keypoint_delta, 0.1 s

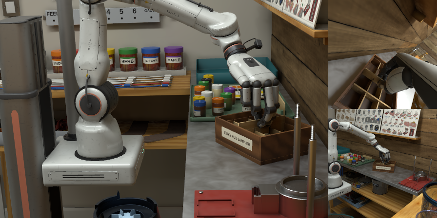R 258 427 1396, 3 100 -8, 47 -8 -88, 0, tips 21 58 176, 33 78 177, 9 77 177, -14 58 89, -31 57 80. Base. Camera 509, -1 26 96, 100 4 0

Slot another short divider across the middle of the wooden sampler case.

R500506502499500502503498494t504532485i497484494m499484491r500501496l501500497 B500500500
